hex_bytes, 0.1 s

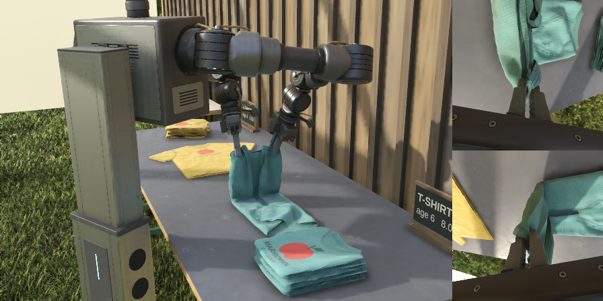R 144 495 1619, -35 90 26, 30 37 -88, 8. L 24 494 1588, 13 92 -38, 2 -38 -92, 8. Base. Camera 673, -1 29 96, 100 3 0

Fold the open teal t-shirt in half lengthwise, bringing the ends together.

7EE7A48357EF7E37C1ED67D97CB7DC8058117D6ED28008007C7
